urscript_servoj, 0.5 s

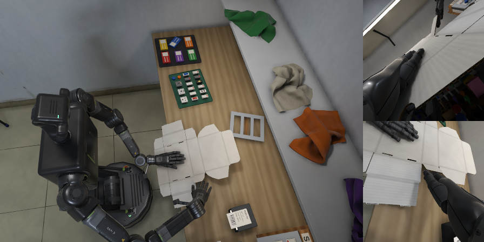R joints 56 45 -65 75 82 -56 -48, 540 -265 872, 9 -18 -98, 41 90 -13, 30, tips 55 104 74, 26 143 97, 4 153 102, -18 145 97, -40 121 88. L joints 20 13 -76 68 -79 -57 117, 457 -2 747, 75 -9 -66, -64 15 -75, 30, tips 57 -104 74, 27 -144 96, 4 -154 101, -18 -145 97, -40 -124 83. Torso joints 376. Base. Camera 363 -472 2234, 11 46 -88, 98 -17 3
servoj([0.9708, 0.7857, -1.1421, 1.3052, 1.4394, -0.9722, -0.8440]) # right
rq_move(176) # right
set_thumb([0.055, 0.104, 0.074]) # right
set_index([0.026, 0.143, 0.097]) # right
set_middle([0.004, 0.153, 0.102]) # right
set_ring([-0.018, 0.145, 0.097]) # right
set_little([-0.040, 0.121, 0.088]) # right
servoj([0.3424, 0.2187, -1.3326, 1.1792, -1.3838, -0.9922, 2.0475]) # left
rq_move(176) # left
set_thumb([0.057, -0.104, 0.074]) # left
set_index([0.027, -0.144, 0.096]) # left
set_middle([0.004, -0.154, 0.101]) # left
set_ring([-0.018, -0.145, 0.097]) # left
set_little([-0.040, -0.124, 0.083]) # left
set_torso([0.376])
set_base([0.000, 0.000, 0.0000])

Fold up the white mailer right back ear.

servoj([1.0713, 0.7078, -1.2375, 1.4390, 1.2667, -1.0133, -0.7447]) # right
set_index([0.027, 0.143, 0.097]) # right
set_little([-0.040, 0.120, 0.088]) # right
servoj([0.3430, 0.2182, -1.3311, 1.1770, -1.3799, -0.9905, 2.0418]) # left
rq_move(178) # left
set_thumb([0.056, -0.104, 0.074]) # left
set_index([0.027, -0.143, 0.097]) # left
set_middle([0.005, -0.153, 0.102]) # left
set_ring([-0.017, -0.144, 0.098]) # left
set_little([-0.040, -0.123, 0.085]) # left
set_torso([0.375])
set_base([0.000, 0.000, 0.0003])
